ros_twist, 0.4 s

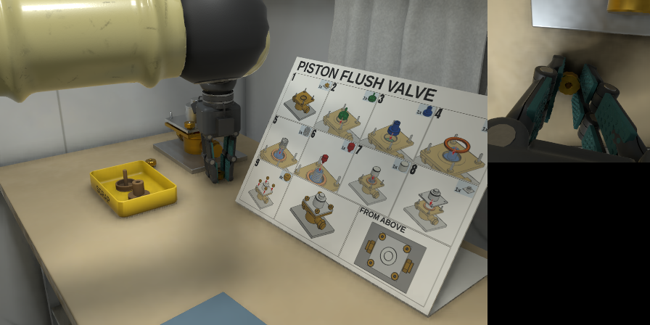R 822 78 21, -1 0 -100, 98 -20 -1, 21. Camera 332 -757 437, 51 77 -38, 83 -55 0

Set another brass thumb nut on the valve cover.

twist: {linear: {x: 0.001, y: 0.000, z: 0.074}, angular: {x: -0.01, y: -0.02, z: 0.38}}
gripper: {position: 0.012}
